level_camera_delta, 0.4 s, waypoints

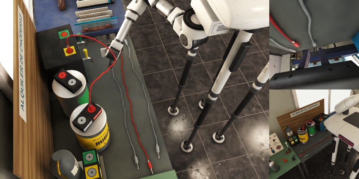R -154 1241 1057, -17 68 71, -97 0 -24, 31. Base. Camera 1305, 0 85 52, 100 0 0

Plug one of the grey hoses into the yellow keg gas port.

R488526546
